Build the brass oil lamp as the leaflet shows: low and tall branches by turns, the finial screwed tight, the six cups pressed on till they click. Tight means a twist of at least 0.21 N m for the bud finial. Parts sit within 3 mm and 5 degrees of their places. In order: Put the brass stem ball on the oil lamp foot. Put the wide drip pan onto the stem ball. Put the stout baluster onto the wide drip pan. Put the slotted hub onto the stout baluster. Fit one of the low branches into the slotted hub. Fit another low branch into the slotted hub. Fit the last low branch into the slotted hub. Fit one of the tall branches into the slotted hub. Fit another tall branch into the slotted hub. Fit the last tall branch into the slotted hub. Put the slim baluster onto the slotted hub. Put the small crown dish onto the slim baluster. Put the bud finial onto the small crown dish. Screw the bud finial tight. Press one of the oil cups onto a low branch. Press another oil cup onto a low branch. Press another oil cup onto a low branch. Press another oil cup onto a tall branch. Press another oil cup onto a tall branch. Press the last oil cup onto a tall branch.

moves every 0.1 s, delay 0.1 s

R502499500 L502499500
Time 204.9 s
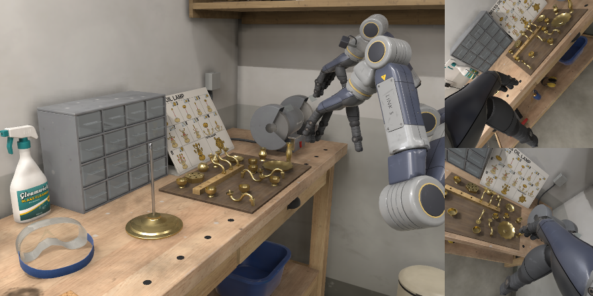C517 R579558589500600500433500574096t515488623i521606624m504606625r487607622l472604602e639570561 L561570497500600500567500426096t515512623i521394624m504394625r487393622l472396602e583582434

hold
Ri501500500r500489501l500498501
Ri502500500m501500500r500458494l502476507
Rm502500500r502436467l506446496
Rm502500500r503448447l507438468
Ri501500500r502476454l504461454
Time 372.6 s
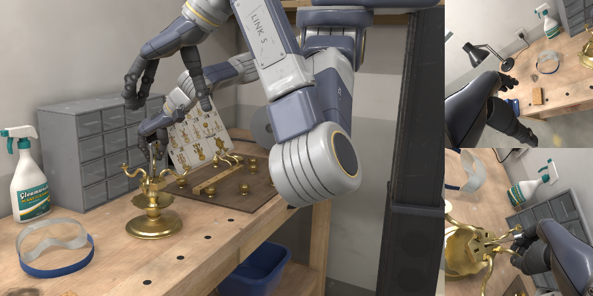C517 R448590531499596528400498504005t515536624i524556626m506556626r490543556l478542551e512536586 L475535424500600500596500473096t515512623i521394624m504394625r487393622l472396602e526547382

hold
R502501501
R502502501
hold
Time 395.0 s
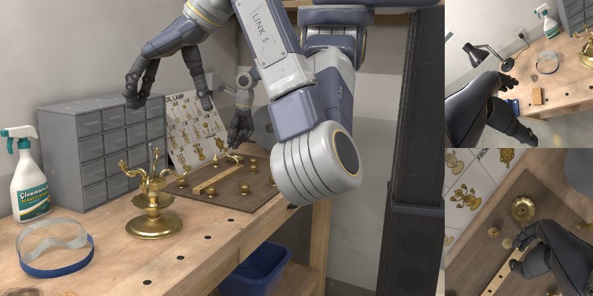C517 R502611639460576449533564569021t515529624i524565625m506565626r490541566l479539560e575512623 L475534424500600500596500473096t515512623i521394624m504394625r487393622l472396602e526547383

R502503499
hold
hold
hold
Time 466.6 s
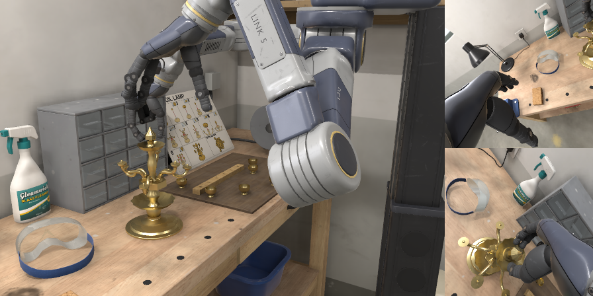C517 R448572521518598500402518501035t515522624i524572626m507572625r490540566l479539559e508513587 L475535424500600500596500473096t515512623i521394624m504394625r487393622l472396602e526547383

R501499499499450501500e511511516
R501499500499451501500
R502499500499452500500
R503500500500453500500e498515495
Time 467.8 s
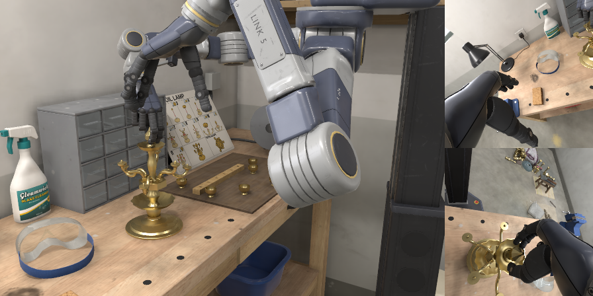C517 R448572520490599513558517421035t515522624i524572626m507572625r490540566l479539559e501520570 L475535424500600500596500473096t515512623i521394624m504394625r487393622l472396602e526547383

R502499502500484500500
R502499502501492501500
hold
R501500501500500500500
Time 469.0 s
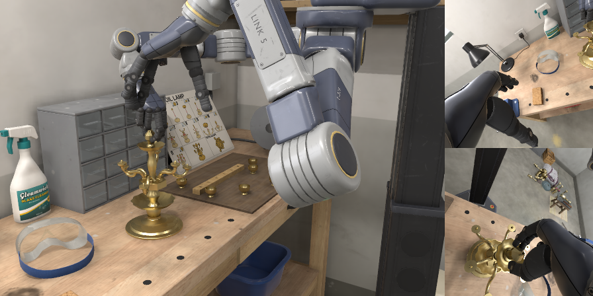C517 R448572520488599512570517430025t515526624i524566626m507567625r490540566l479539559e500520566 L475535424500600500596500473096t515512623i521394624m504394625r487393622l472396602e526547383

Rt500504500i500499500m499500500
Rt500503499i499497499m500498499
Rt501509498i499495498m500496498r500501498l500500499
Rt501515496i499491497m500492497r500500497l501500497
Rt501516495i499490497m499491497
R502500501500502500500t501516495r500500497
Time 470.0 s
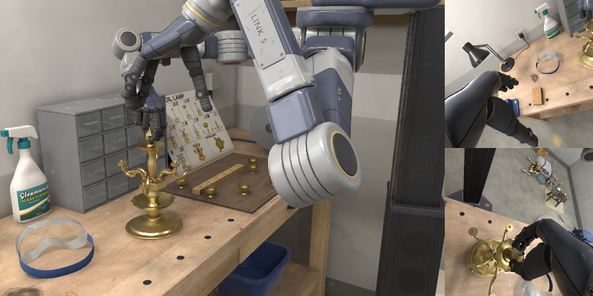C517 R448572520491599514555517418021t515529624i524563625m506565625r490540561l479539555e502521572 L475535424500600500596500473096t515512623i521394624m504394625r487393622l472396602e526547383

R500500501500549500500e515505534
R500499501500552500500r500501497l500501498
R500499501500552500500e516498529
R500499502500551500500
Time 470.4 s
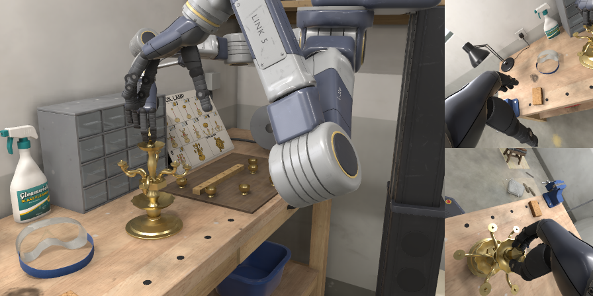C517 R448572520503598517485517403020t515529624i524563625m506565625r490540558l479540553e508522586 L475535424500600500596500473096t515512623i521394624m504394625r487393622l472396602e526547382

R500499502500549500500e510487517
R500499502500548500500r500501499l500501499
R501500502500548500500
R501500503500549500500
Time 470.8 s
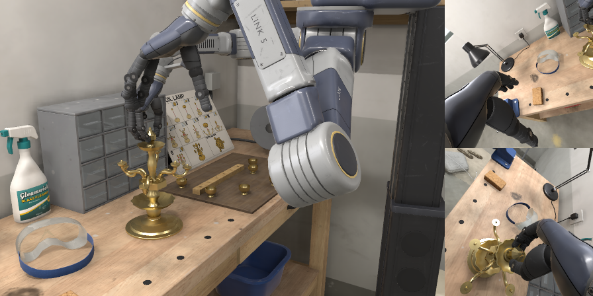C517 R448572520513599511424517438020t515529624i524563625m506565625r490541557l478541552e511516592 L475535424500600500596500473096t515512623i521394624m504394625r487393622l472396602e526547383

R501499503500550500500r499502499l500501500
R501500503500551500500
R501500503501553500500
R502499503501553499500e484495472
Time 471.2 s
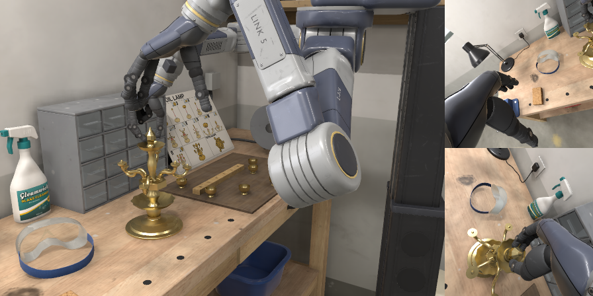C517 R448572520517599498402517507020t515528624i524563625m506565625r490543556l478542551e507513585 L475535424500600500596500473096t515512623i521394624m504394625r487393622l472396602e526547383

R502499503500553499500
R502500503500553500500e485501466
R503499502500553500500
R504499502500553500500e488505465
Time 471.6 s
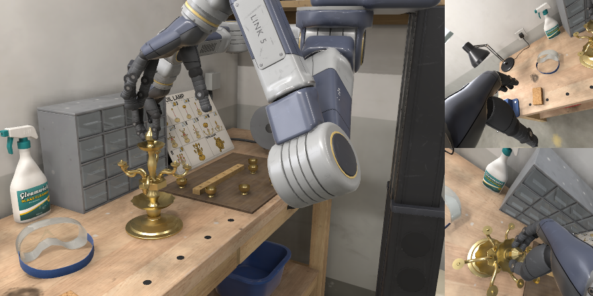C517 R448572520510599487437517576021t515528624i524563625m506564625r490543556l478542551e501513572 L475535424500600500596500473096t515512623i521394624m504394625r487393622l472396602e526547383

R504499502500553499500e490507465
R504499501500552499500e493506468
R504499501500549500500
R503499501500544500500
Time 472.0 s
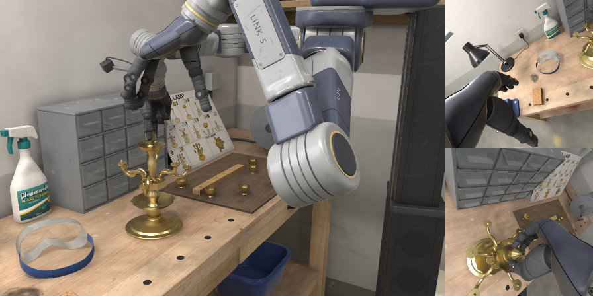C517 R448572521498599483511517598021t515528624i524563625m506564625r490543556l478542551e498516558 L475535424500600500596500473096t515512623i521394624m504394625r487393622l472396602e526547382

R503499501500534500500
R503499501500521500500e499498489
R502499500500511500500
hold
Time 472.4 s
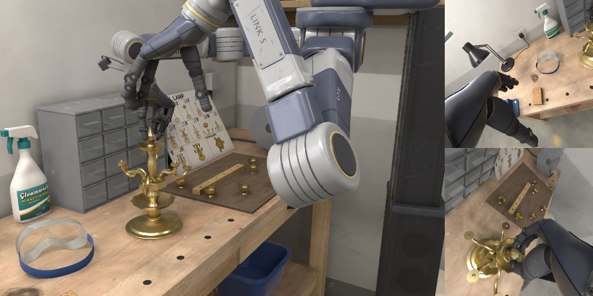C517 R448572521491599486552517584020t514528624i524563625m506564625r490543556l478542551e498517553 L475535424500600500596500473096t515512623i521394624m504394625r487393622l472396602e526547382

R502499501500501501500t503517496m500493498
hold
hold
Rt501509498i499496499m500496499
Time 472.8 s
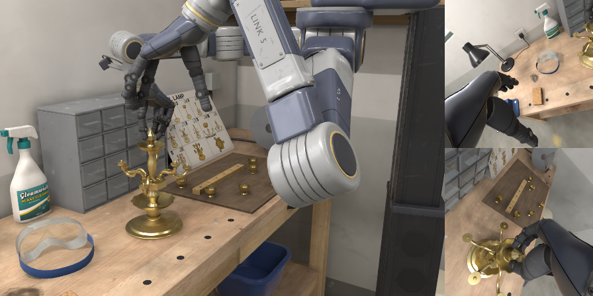C517 R448572521491599486554517583022t514527624i524563625m506565625r490543556l478542551e498517553 L475535424500600500596500473096t515512623i521394624m504394625r487393622l472396602e526547382

Rt500500499i500499500m500500499
Rt500498500i500501500m500501500
Rt500497500i500503500m500503500
Rt500497500i500504500m500504500
Rt500495500i500508500m500506500r500499502l500499501
Rt500497500i500506500r501497503l501498505
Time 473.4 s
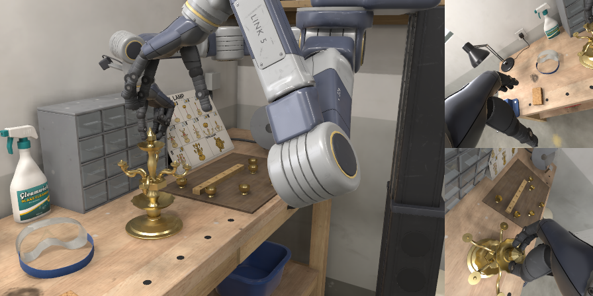C517 R448572521490599486554517583030t514523624i524568626m506569625r490543556l478542551e498517553 L475535424500600500596500473096t515512623i521394624m504394625r487393622l472396602e526547382

Rt501498500r500499505l500499503
Rr500499503l501499506
Rr500501505l501499504
R502499501500495500500r500499505
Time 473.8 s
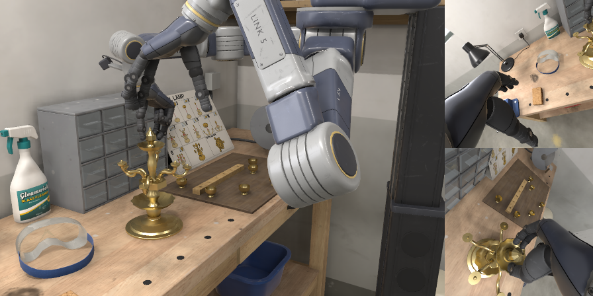C517 R448572521490599486554517583035t515522624i524572625m506572625r490541561l478540557e498517553 L475535424500600500596500473096t515512623i521394624m504394625r487393622l472396602e526547382

R502499501500487500500
R501499501499476500500r500499503l500500501
R501500501499463500500e501494516
R501500501500454500500l500500501
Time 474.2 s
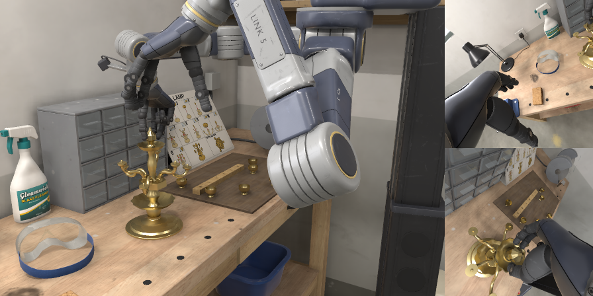C517 R448572521496598483521517596035t515522624i524572625m506572625r490540566l479539559e498515558 L475535424500600500596500473096t515512623i521394624m504394625r487393622l472396602e526547383

R501499501500450500500e504491525
R501499501500449500500
R500499500500448500500e510492532
R500500499499448500500
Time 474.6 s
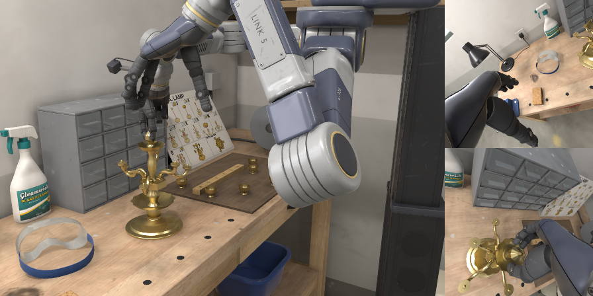C517 R448572521509599486447517583035t515522624i524572625m506572625r490540566l479539560e501512571 L475535424500600500596500473096t515512623i521394624m504394625r487393622l472396602e526547382

R501500500499448500500e514496534
R502499500500447500500
R501499500500447501500e515502529
R501499499499448500500
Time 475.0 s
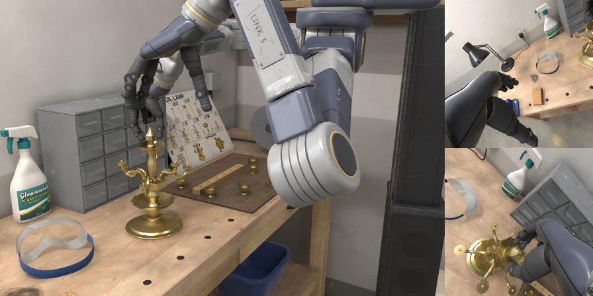C517 R448573520517599497403517519035t515522624i524572625m506572625r490540566l479539560e507511585 L475535424500600500596500473096t515512623i521394624m504394625r487393622l472396602e526547383

R502499499499450500500e513509521
R502500499499451500500
R501500500499451500500
R501499500499452500500e502514502
